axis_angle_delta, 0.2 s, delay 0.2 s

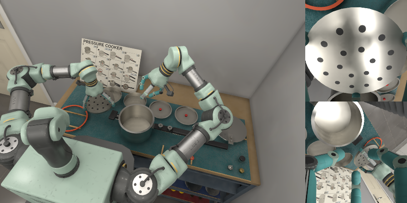R 457 -116 336, -15 47 -87, -27 82 50, 46, tips 0 -31 146, 27 16 147, -26 15 146. L 474 145 169, 9 -7 -99, 92 40 6, 142, tips 0 85 144, 75 -43 144, -75 -43 143. Base. Camera -120 -245 976, 64 10 -76, 24 -97 7

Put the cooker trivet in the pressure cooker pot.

right position: 0.0 0.0 0.0; gripper: 4.6; thumb: 0.0 0.0 0.0; index: 0.0 0.0 0.0; middle: 0.0 0.0 0.0
left position: -3.0 -8.4 3.7; rotation: 0.22 0.15 -0.96 14.3; gripper: 14.1; thumb: 0.0 -4.4 0.5; index: -6.4 3.5 0.0; middle: 6.3 3.5 0.1
